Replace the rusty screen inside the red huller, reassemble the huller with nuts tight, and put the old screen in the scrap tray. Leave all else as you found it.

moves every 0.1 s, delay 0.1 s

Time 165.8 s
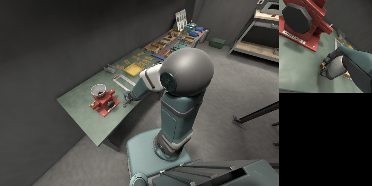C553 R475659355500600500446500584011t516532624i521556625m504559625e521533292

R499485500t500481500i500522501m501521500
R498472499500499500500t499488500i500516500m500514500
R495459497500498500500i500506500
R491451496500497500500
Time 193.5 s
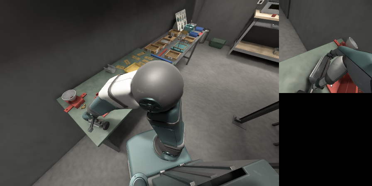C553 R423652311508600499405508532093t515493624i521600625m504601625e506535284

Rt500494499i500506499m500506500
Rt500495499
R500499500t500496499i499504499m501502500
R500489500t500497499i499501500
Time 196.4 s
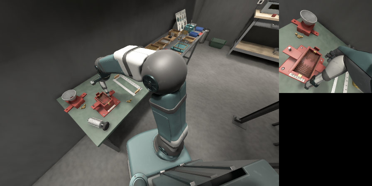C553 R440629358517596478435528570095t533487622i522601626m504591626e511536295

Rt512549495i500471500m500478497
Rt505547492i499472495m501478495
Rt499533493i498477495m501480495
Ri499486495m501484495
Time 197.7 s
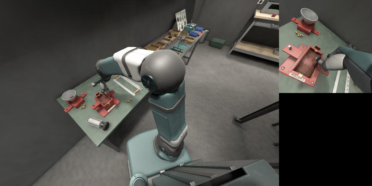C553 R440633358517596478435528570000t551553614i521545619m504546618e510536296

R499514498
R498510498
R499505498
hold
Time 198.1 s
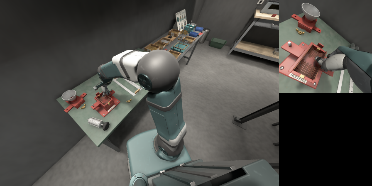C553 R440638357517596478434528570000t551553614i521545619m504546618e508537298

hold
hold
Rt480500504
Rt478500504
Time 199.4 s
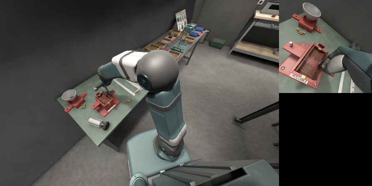C553 R440639357517596478434528570000t532552618i520545620m504546618e508537298

hold
R500491501
R500482501
R500474501
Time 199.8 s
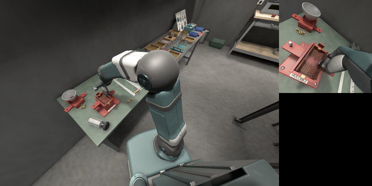C553 R440639357517596478435528570000t533552618i521546620m504546618e509537298

R499471501
R499469504500500500500
R498467507500501500500t483503499i500497499
R501472519500504500500t477504497i499496499
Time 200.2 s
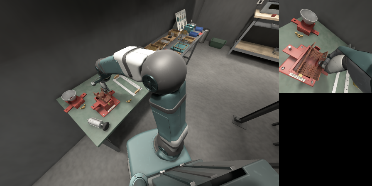C553 R440628358517596478435528571000t533552619i521546620m504546618e511536295

R504478534500506500500t475505495i499495498
R507488545500508500500t473505495i500495498
R510497551500509500500t471506494i501495497
R514504553500510500500t469507495
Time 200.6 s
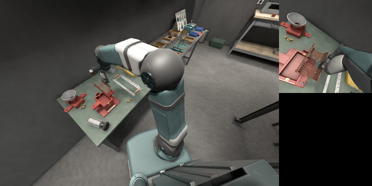C553 R441619371515596477441528575000t532551618i519545620m504546618e510537299

R517507553500510500500
R520509551500509500500
R522510551501509500500
R525512550501509500500
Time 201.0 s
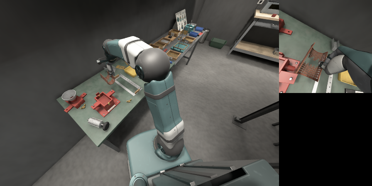C553 R447621392512596474452529583000t533550618i521545620m504546618e507543312

R526512549501509500500
R527513547501509500500
R529513546501508500500
R531513544501508500500
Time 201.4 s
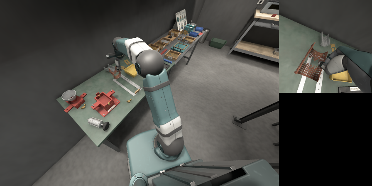C553 R457626412508596473463528588000t533550618i521545620m504546618e507551325

R532513543500508500500
R533513542500508500500
R534514541501508500500
R536513539501508500500
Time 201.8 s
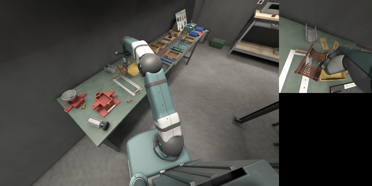C553 R470632431505596472473529592000t533550618i521545620m504546618e509562337

R538512538501508500500
R538511537500508500500
R537509534500507500500
R530507526501505500500
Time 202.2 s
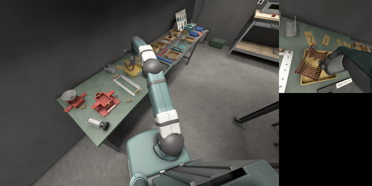C553 R485637447502596472484528595000t533550618i521545620m504546618e514577349

R522504518501504500500
R511501509
R504501504
hold
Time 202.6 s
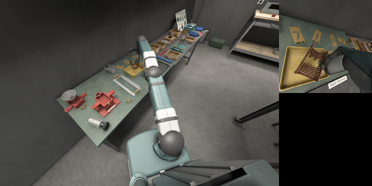C553 R495640455500596472490528595000t533550618i521545620m504546618e517592355

hold
R501507498499504501500
R501515496498507502500
R501522496499506502500
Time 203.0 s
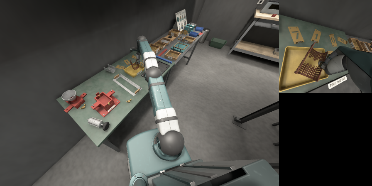C553 R495640455500596472490528596000t533550618i521545620m504546618e517591355

R500525498
R500522499
R500515500
R500507500
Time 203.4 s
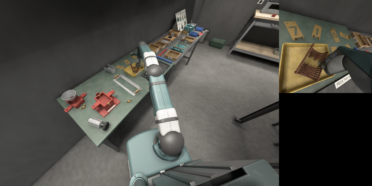C553 R495650454495595471496529596000t533550618i521545620m504546618e518588354

R499502500
hold
hold
Rt493492506i500501500
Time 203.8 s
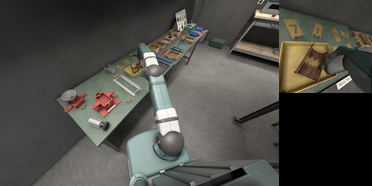C553 R495652454495595471496529596000t533550618i521545620m504546618e518588354

Rt501483507
Rt501481507i500502500
Rt501478505
Rt502489502i499501500
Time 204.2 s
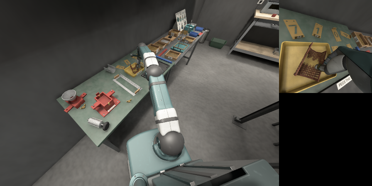C553 R495652454495595471496529596000t535534625i521546619m504546618e518588354

Rt503503499i500499500
Rt511514495
Rt513515494
Rt512510494
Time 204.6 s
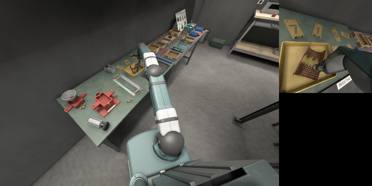C553 R495652454495595471496529596000t543536624i520546620m504546618e518588354

Rt508505495
hold
Rt502501499
R501500500
R502498501
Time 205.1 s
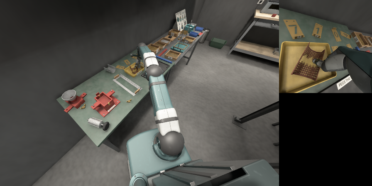C553 R495652454495595471496529596000t553543618i521545620m504546618e518588354

R503494501
R502484501500501500500
R501474500
R500471499
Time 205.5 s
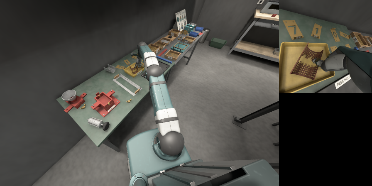C553 R496649454495595471497529596000t553543618i521545620m504546618e518588354

R500475499
R500486500
R500495500
hold
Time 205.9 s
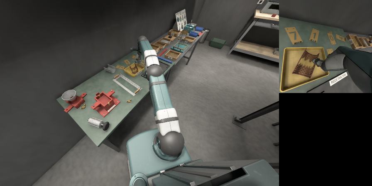C553 R496639454495596471497529596000t553543618i521545620m504546618e518588355

hold
B504500498
B516500492
B532500484
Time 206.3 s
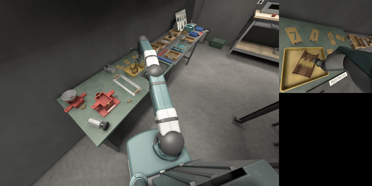C553 R496639454495596471497529596000t553543618i521545620m504546618e518588355

R500502502499500500500 B546499479
R500502501 B552499476
B549499477
B540500482
